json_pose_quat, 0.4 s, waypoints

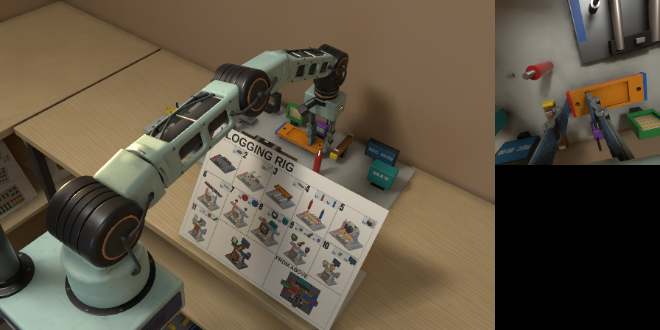R 760 -9 57, 11 0 -99, -3 100 -1, 34. Base. Camera -199 -425 912, 60 41 -69, 61 -79 5
{"arm": {"position": [0.760, -0.009, 0.057], "rotation": [0.053, -0.013, 0.998, -0.003], "gripper": 0.034}, "base": [0.000, 0.000, 0.000]}

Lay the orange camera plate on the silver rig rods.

{"arm": {"position": [0.756, -0.002, 0.087], "rotation": [0.049, -0.074, 0.996, -0.004], "gripper": 0.001}}
